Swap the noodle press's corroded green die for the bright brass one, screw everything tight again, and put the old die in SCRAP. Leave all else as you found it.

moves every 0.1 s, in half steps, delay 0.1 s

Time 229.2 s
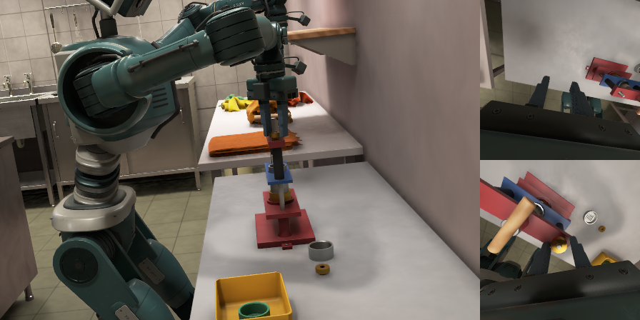C513 R514564564500600500576500435036e498506491 L525538657500600499502499400038e464493701

hold
R500502500502502499464
hold
R500500500500500500500
hold
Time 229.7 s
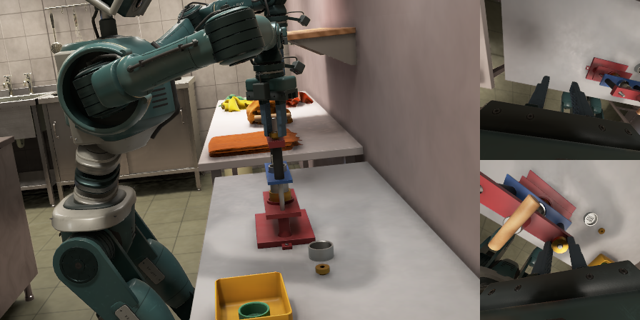C513 R514564564500600501576501435027e498506490 L525538657500600499502499400038e464493701

hold
hold
R501500498498546499500
R501500498498592499500
R501500498500610500500
R501500498498612499500e497482503
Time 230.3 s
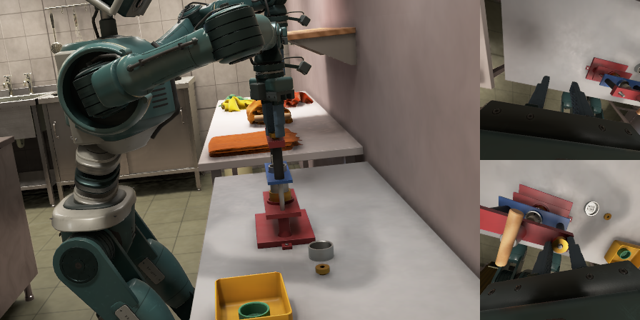C513 R514564564500600501532501405027e498505490 L525538657500600499502499400038e464493701

R501500498498612499500
R501500498498612501500e495478504
R501500498498612501500
R501500498498612499500
R501500498498610499500e493476506
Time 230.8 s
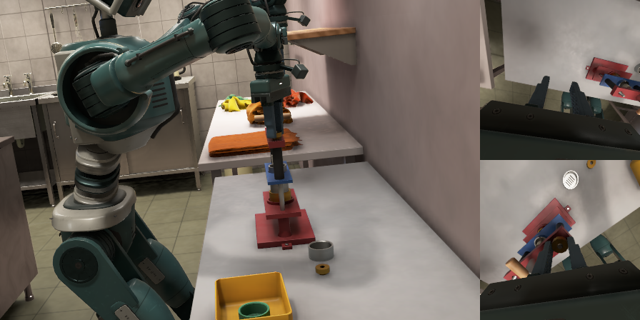C513 R514564564500600501435501424027e496500491 L525538657500600499502499400038e464493701

R501500498498610501500
R501500498498612501500
R501500498498612501500e494476508
R501500498498612501500
R501500498498612501500
